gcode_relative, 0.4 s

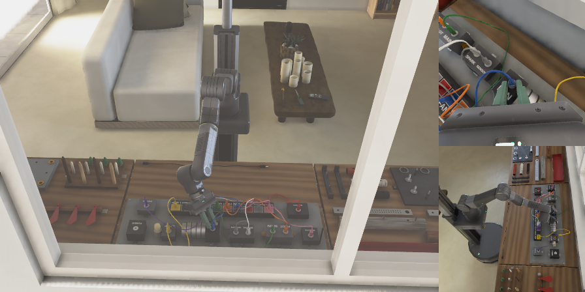R 828 -46 85, 40 40 -82, 71 -70 0, 19. Base. Camera 1991 12 1422, -78 -2 -63, -3 100 0

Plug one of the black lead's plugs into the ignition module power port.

G91 G1 X-11.9 Y-11.2 Z33.6 A-0.4 B0.2 C0.0 S23.5
